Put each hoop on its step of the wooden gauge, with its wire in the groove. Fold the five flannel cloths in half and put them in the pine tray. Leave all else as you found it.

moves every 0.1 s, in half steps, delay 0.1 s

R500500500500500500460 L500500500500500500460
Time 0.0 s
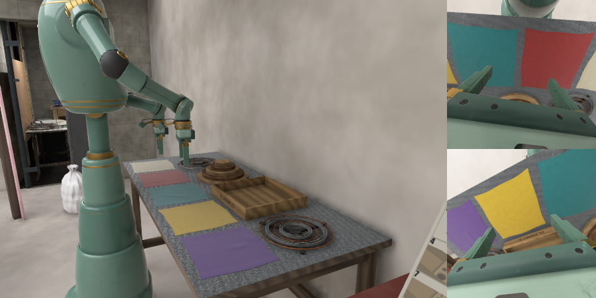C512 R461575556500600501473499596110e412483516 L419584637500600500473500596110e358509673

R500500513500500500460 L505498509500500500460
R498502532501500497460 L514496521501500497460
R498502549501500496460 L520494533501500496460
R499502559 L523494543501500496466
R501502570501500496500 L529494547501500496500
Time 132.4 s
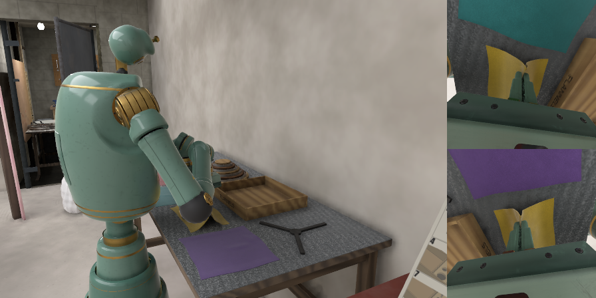C512 R486612524510599506411512456002e482580452 L464612567510599505589488544002e411580616

R515440512509500478500e567452509 L515442512510500480500e547444545
R517440513512500479500e570444512 L517442513510500480500e547440539
R520444516512500479500e558450516 L520442516510500480500e549434538
R524444521510500480500e553452524 L524444521512500479500e539440533
R533446529509500478500e548452530 L532444531512500479500
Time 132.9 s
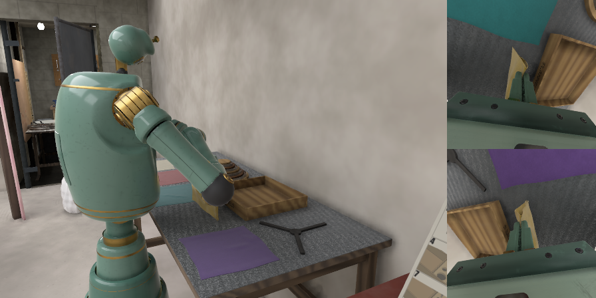C512 R491595529531594516416535458002e500567456 L470595572531594515584465542002e426561629

R540446537511500477500e545450531 L540446537511500477500
R545456539512500479500e533462527 L545456539511500477500
R548466541512500479500e516480522 L549466542512502479500
R547480539509500484500e503498516 L548482541509502484500
R547492537506500487500 L547492537506500487500
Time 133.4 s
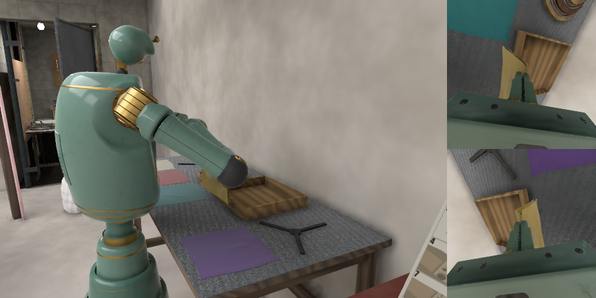C512 R502585538547585524424553462002e507559462 L480585581547586523577448537002e426557632

R546498535504500492500 L548498534505500490500
R547500532504500494500 L548500534504500492500
R547502532504500494500 L547502532502500495500
R546502530504500494500 L546502530502500495500e494504500
R546502530502500495500e494508513 L546504530502500493500e495506498
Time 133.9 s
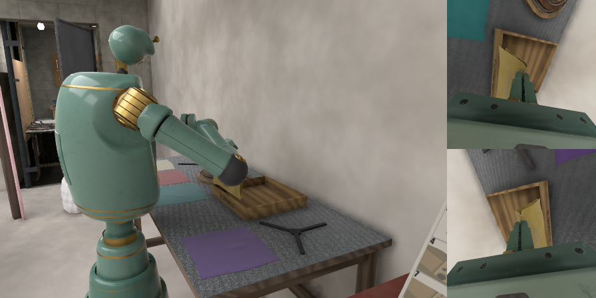C512 R514584547552581526427558465002e507559466 L493584590552581526573442536002e424557633

R546504529502498495500e494510513 L546504529
R545508527502500495500e499504511 L546506529502500495500
R545506527502500495500 L545504525502500495500
R542506524502500495500 L541506522502502495500
R539506522 L539506520501502496500
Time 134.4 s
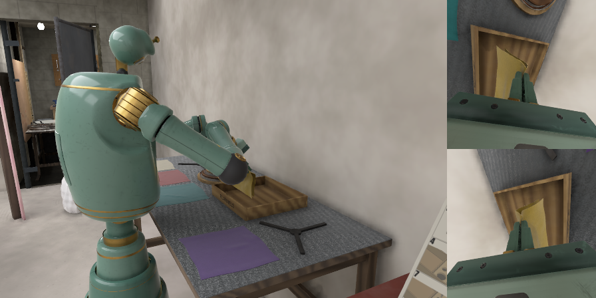C512 R528585555556578527430562466002e507558470 L506586598555578528571438534002e425557633

R534508520503500497500 L534506520501500496500
R529508516 L531506517501500496500
R518506509501498497500 L518504509
hold
L498500501
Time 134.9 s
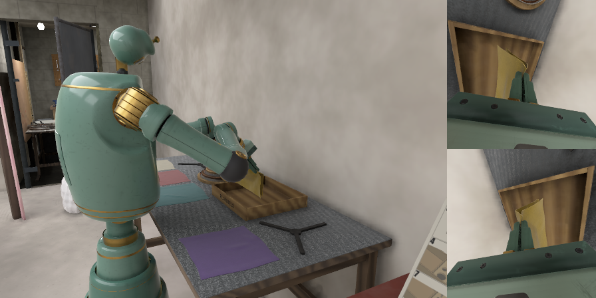C512 R534587559557577529431564466002e508558472 L513587601557577528569436534002e426556633

hold
L500500500
hold
hold
R498500501
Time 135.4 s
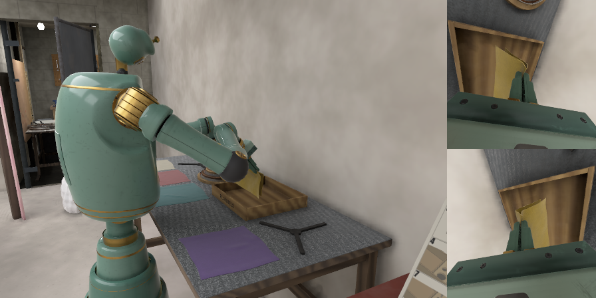C512 R534587559557577529431564466002e508558471 L513587601557577528569436534002e426556633

hold
hold
hold
hold
hold
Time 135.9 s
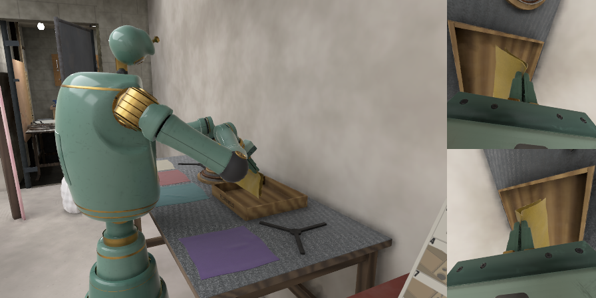C512 R534587559557577529431564466002e508558472 L513587601557577528569436534002e426556633

hold
hold
hold
hold
hold
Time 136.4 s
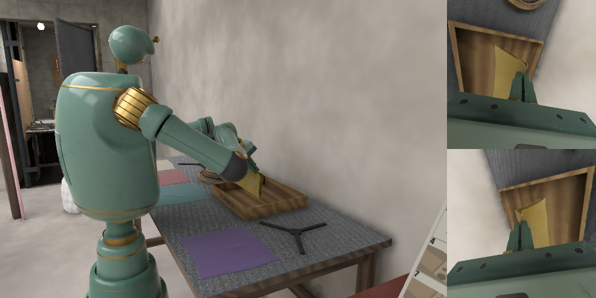C512 R534587559557577529431564466002e508558472 L513587601557577528569436534002e426556633

hold
hold
hold
hold
hold
hold
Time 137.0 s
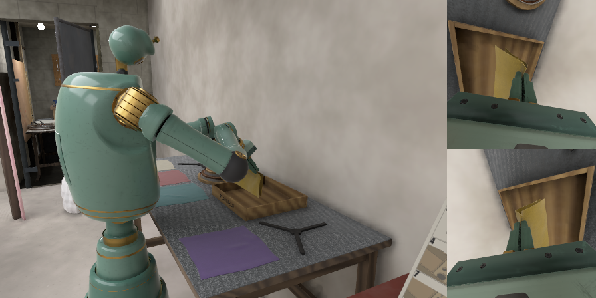C512 R534587559557577529431564466002e508558472 L513587601557577528569436534002e426556633

hold
hold
R517500507 L516500509501500497500
R535500515501502497500 L534500518
R546500524 L548500524501500497500
R553500526502500495500 L553500526501500497500
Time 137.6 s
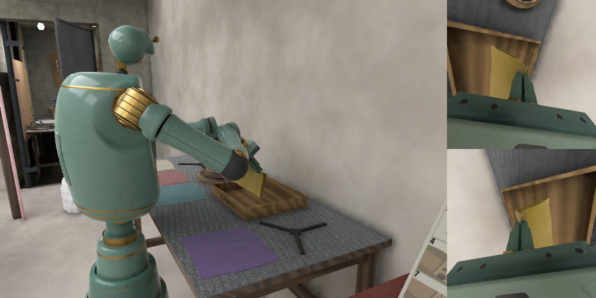C512 R538587561558576528431565467002e508557473 L517587604558576528569436534002e427556632

R558502527 L556500527502500495500
R558504528502500495500 L557502529502500495500
R561504530502500495500 L559506530502500493500
R560506528502498495500 L559508530502500493500
R560508528504498494500 L558508528504500494500
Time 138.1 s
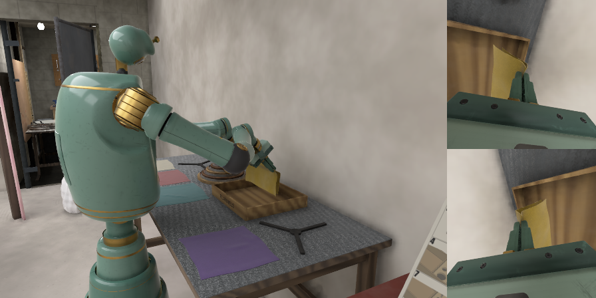C512 R556589569561574530434567467002e510553481 L534589612561574530566432533002e436553628

R558512527504500494500 L558508527504500494500
R553512524502500495500 L553512526502500495500
R548514522502500495500 L547514526502500495500
R543520519 L541520522
R537526517 L536526517501500497500
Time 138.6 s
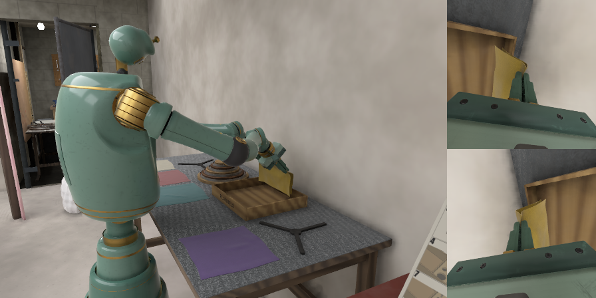C512 R569593576563571531436570469002e509550491 L548593619563571532564430531002e443550621

R530530513 L528530514
R523530511 L521530512
R508522504 L506524504
R494516496 L494518496
R486516490 L485516493
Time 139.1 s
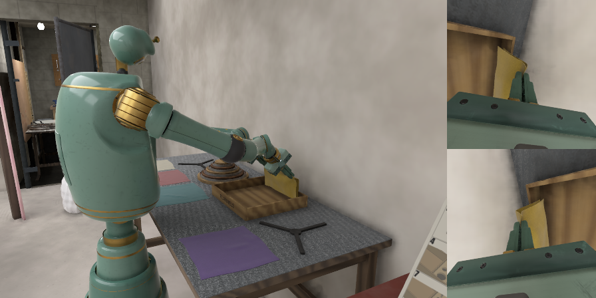C512 R573600578563571531436571469002e507550496 L552600621563571532563429531002e446551617

R482518491 L483516493
R480520492 L480522492
R480522490 L480524490
R479526488 L479524488e486510507
R477526489 L477526489
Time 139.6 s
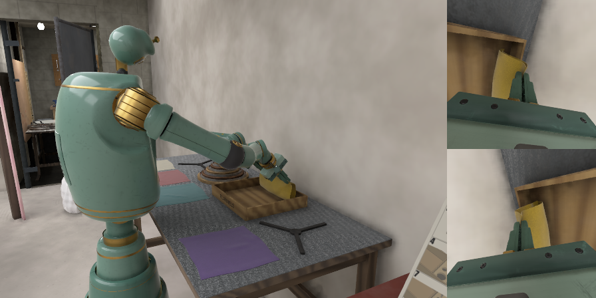C512 R568605575563571531436571469002e506555492 L547605618563570532563429531002e442555618

R475526490 L477526489
R475528488 L475528488
R476528487e497512484 L475526490
R475526488 L475526490
R475526488 L475526488
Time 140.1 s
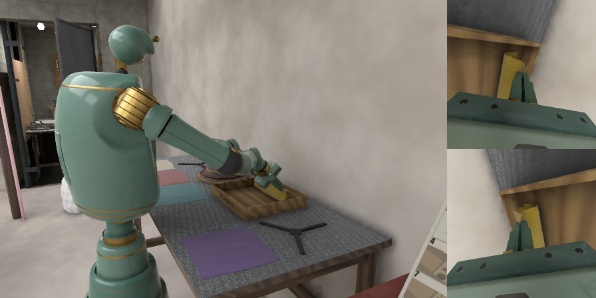C512 R563612572564571531437571469002e504558488 L541612616563570532563429531002e439558620

R475526488 L475526488
R475524488 L475526488
R475524488 L475524488
R477522489 L476522487
R477520489 L477520489
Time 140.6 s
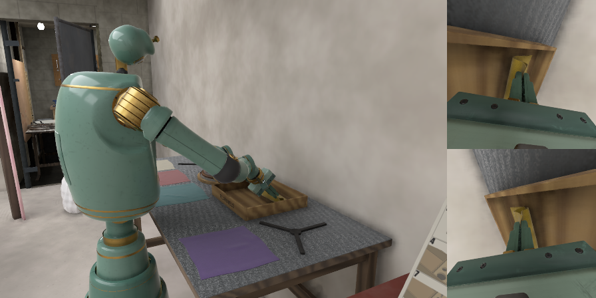C512 R555619569563571531436571469002e502564484 L534619612563570532563429531002e433564620

R480518490 L480518490
R480516490 L480516492
R482514491 L482516491
R485512493 L485512493
hold
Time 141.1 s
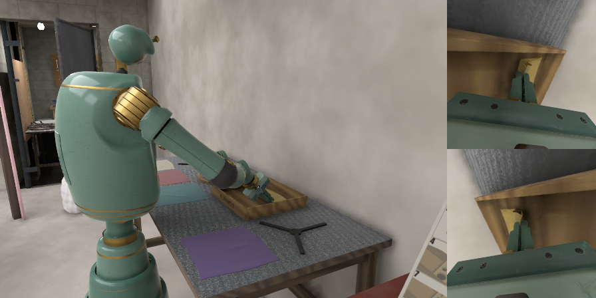C512 R551623567563571531436571469002e500566481 L530623610563570532563429531002e430566620

R497502499 L497502499
hold
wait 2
R495498498 L494500496
R490498497 L489500493
R488500496 L487500494
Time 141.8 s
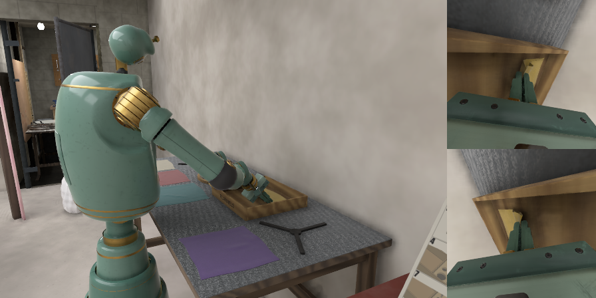C512 R549624566563571531436571469002e500567480 L528624609563571532563429531002e428567620

R490500495497498499514 L488498496500500500514
R494500496
R497500499500500500500 L497500499
hold
hold
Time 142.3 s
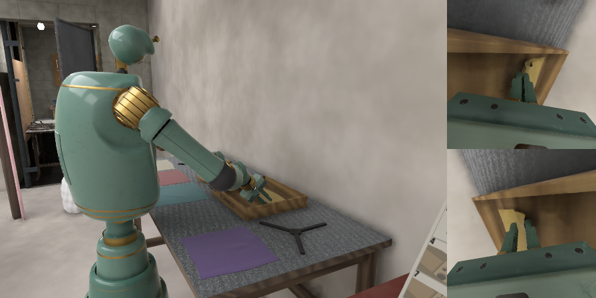C512 R548624565563571531437571468016e499568479 L526624608563571532563429531002e427568621

hold
R497498499
R490494495 L492494496
R484488491 L482486491
R477480489 L477480489
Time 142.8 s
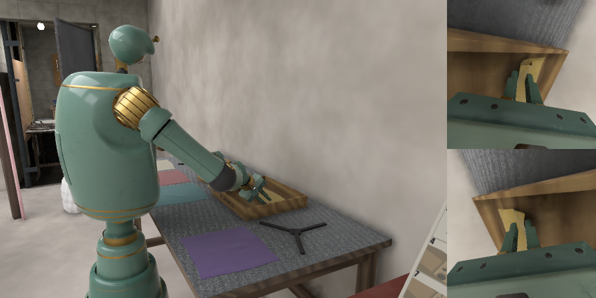C512 R546623565563571531437571468016e499568478 L525623608563571532563429531016e427568621

R475476488 L475478488
R475474488 L473474488
R475472488e504498482 L474472486e484496516
R475470488 L475470488
R477470489 L479470488
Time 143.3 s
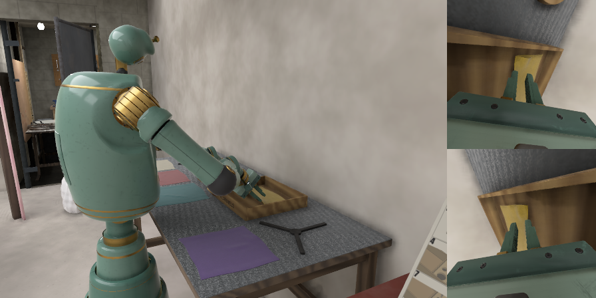C512 R539615561563571531437571468016e499568472 L518615604564570532563429531016e421568625

R482476491 L482474491
R487478494 L485478493
R492486496 L492488496
L497496499
hold
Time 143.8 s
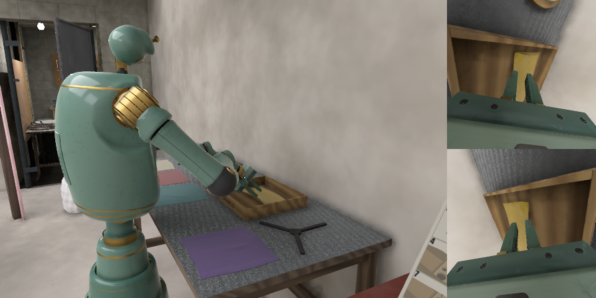C512 R536611560563571531437571468016e499569470 L514611603563571532563429531016e420568627

hold
R492496490498500505529 L494496489498500505529
R486494477496500512500 L488494477494502513500
R482492466493502517500 L484492467491502516500
R481492462489502518500 L481490462491502518500
R476492460488500521500 L477492459490500520500
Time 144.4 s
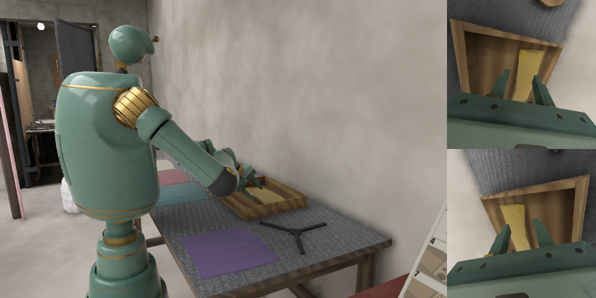C512 R533610555558576529432565467045e500568467 L512610599558576528568435533045e421568626

R474492454489500523500 L475492458489500523500
R472494450488502525500 L473494452488502525500
R474498448488502525500 L472496450488502527500
R471500447488502527500 L472498450488500527500
R468502445486502528500 L472500450488500527500
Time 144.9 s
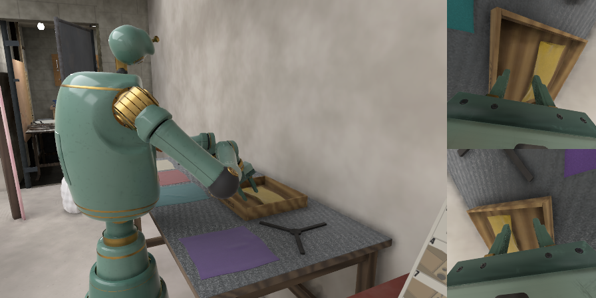C512 R526608543541589520420546461045e501566460 L505608587541589519581455538045e426569621

R470502445486502526500 L472504448488500525500
R471502447486502526500 L472504448488502525500
R470504449488502527500 L471504453488502525500
R473506452488502525500 L474504454488500525500
R474506454489502523500 L475504458489500523500
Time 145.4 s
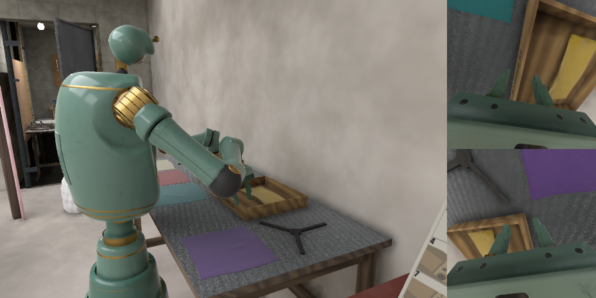C512 R518609529519598510411521459045e502562452 L498609574519598509589479541045e432569614

R476506460490502520500 L478504461490500520500
R479506465491500518500 L480504467491500518500
R483504470493500515500 L484504472493502515500
R492502482495500510500 L490502484
L496500495499500503500
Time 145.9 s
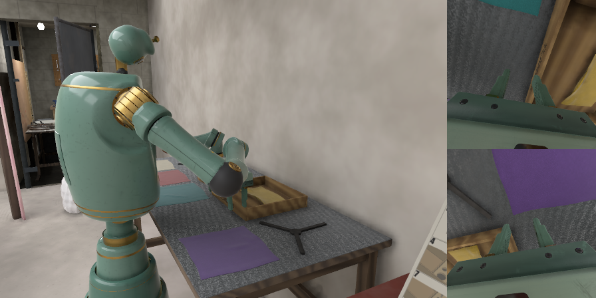C512 R512610519501600501409501458045e503559446 L492610564500600500591499541045e437568610

L498500501
R498500501
hold
hold
L500500500 B499498500
B497494500
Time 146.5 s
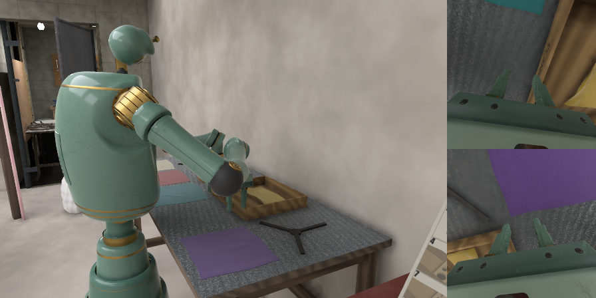C512 R512610519500600501409500458045e503559446 L492610563500600500591500541045e437568610

B494487500
B491480500
B488473499
B485468499
B483463499
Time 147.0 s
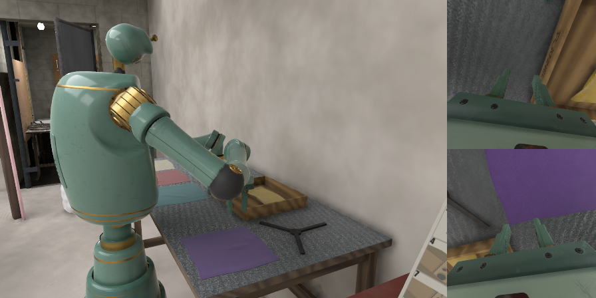C512 R512610510500600500409500458045e503559437 L492610555500600500591500541045e437568601

B482460499
B481458499
B480457499
B481458498
B481459498
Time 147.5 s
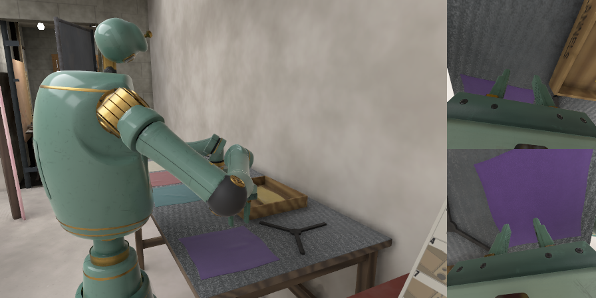C512 R513610483500600501409500459045e503559409 L493610528500600500591500541045e438568572

B482462499
B484466499
B487471499
B490477499
B493484500
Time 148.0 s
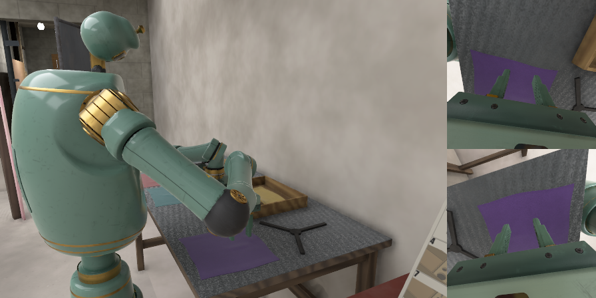C512 R513610463500600501409500459045e504559390 L493610508500600500592500540045e439568554

B496491500
hold
hold
hold
hold
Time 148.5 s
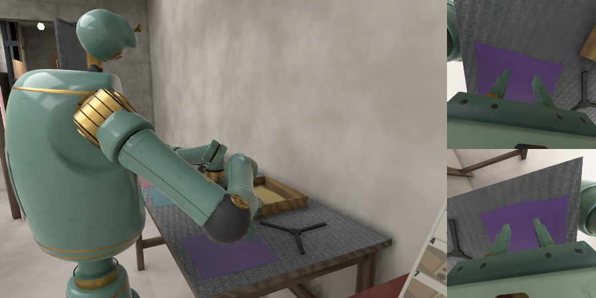C512 R513610459500600501409500459045e504559387 L494610505500600500592500540045e439568551

hold
R500508500 L500510500
R498518501 L499520498
R498528501 L499526496
R498532501 L499530496
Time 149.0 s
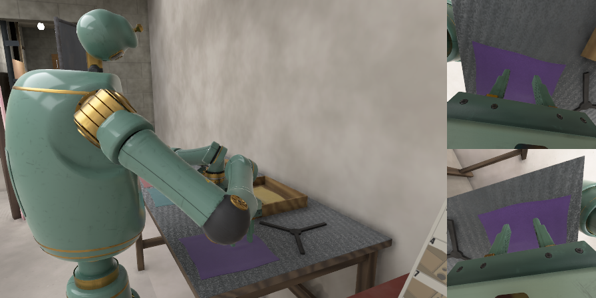C512 R513613460500600500409500459045e502561388 L494613504500600500592500540045e438570550

R498534501 L499536498
R497536499 L499538498
R499536498 L499538498
R499538498 L499538498
R500536500 L499536498
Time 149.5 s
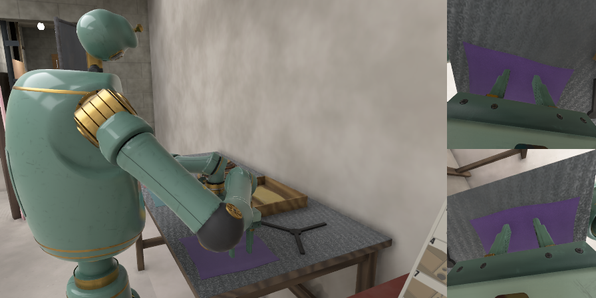C512 R513622459500600500409500459045e500564388 L494622504500600500592500540045e436573548

R498532501 L500532500
R498528501 L500528500
R500522500 L498522501
R500512500 L498512501
hold
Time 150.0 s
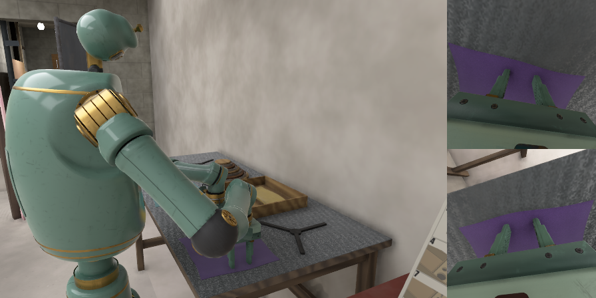C512 R513629460500600501409500459045e497567389 L494630503500600500592500540045e434575546

hold
R499506498498502501490 L500506500500500500490
R499506498500502500490 L500506500500500500490
R500506500500500500500
hold
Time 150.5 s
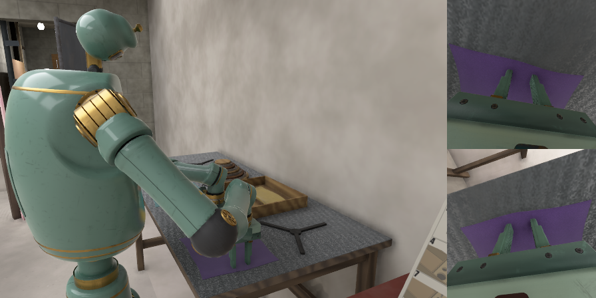C512 R513629460500600500408500460036e497567389 L494630503501600500592499540036e434575546

R500506500500500500492 L499506503500500500490
L499506503500500500490
hold
L501506502501500502503
R499506498500500500492 L501506502501500502494
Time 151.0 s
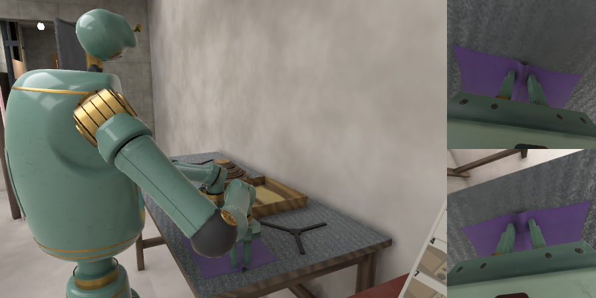C512 R513629460500600500408500460028e497567389 L494630503501600500592499540029e434575545

L501506502500500500490
hold
L498506501500500500503
R500506500500500500491 L498506501500500500493
hold
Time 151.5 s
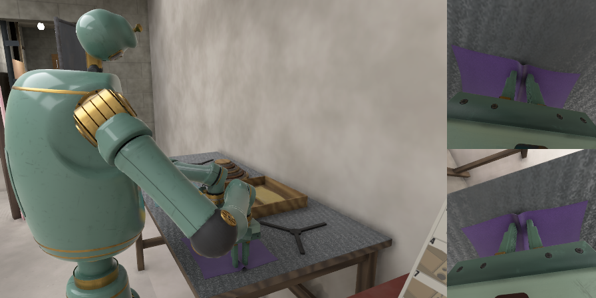C512 R513629460500600500408500460013e497567389 L494630503501600500592499540018e434575546

hold
hold
R502506499500500500495 L499506503501500502494
hold
L501506502500500500503
